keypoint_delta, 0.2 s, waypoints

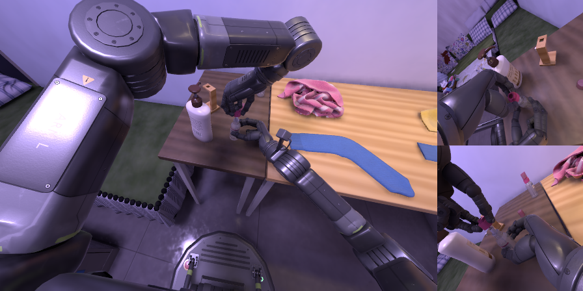R 55 406 363, -89 26 38, 40 0 92, 28, tips 16 23 124, 23 67 125, 6 67 125, -10 43 56, -22 42 51. L 48 323 364, -1 100 0, 99 1 -14, 18, tips 15 -28 124, 24 -61 126, 6 -59 125, -10 -42 56, -22 -42 51. Base. Camera 458, -2 81 58, 100 3 0

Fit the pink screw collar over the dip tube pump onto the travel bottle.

R500501500506500514494500487t502530490i498481494m500487495r500499500l500500500 L498511499485500503514500499t502484496i498510497m500507497r500499500l501500500 B500500500
